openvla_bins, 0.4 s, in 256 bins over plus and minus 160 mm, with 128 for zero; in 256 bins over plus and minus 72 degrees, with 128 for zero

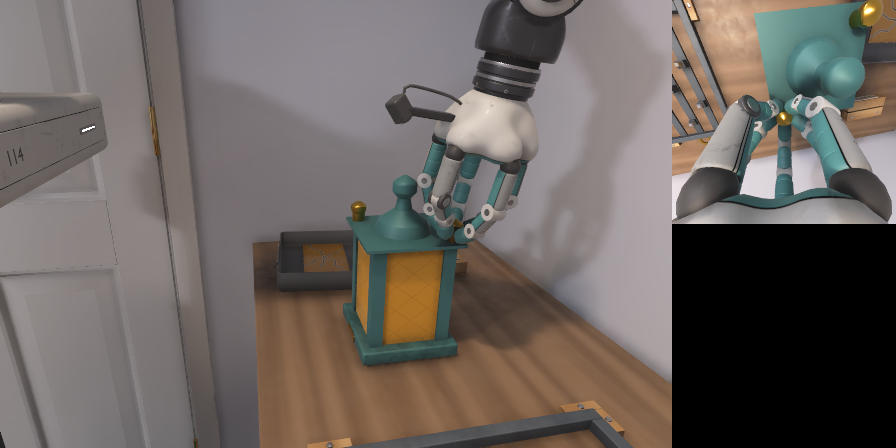R 139 0 494, -18 88 44, 76 -16 63, 15, tips 0 -16 147, 15 -5 147, 10 12 147, -8 13 144, -15 -5 147. Base. Camera 342, 1 -94 -34

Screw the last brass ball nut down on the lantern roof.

127 128 129 113 199 164 0 128 129 128 128 128 128 128 128 128 127 129 129 128 128 128 128 128 128
